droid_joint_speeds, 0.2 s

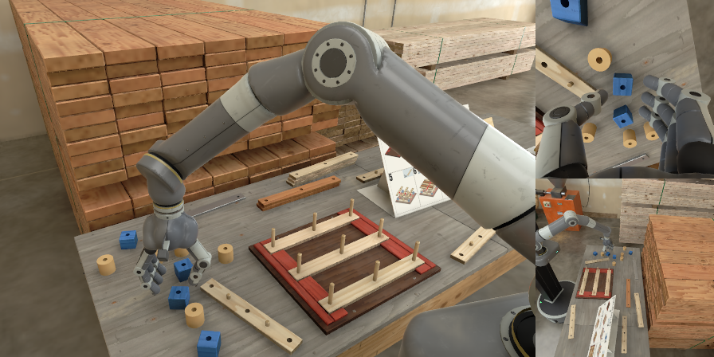R joints -34 56 18 76 -33 57 -36, 528 482 83, 1 4 -100, 22 98 4, 56, tips 0 -40 176, 30 38 178, 0 39 178, -30 38 178. Torso joints 855. Base. Camera -167 426 701, 85 -19 -48, -22 -98 0

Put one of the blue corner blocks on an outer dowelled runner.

[-0.01, 0.14, -0.04, 0.02, 0.02, -0.20, 0.12, 0.63, 0.000, 0.000, 0.000, 0.000, 0.000, 0.000, 0.000, 0.000, 0.000, 0.000, 0.000, 0.000, 0.001, 0.000, 0.000, 0.00]
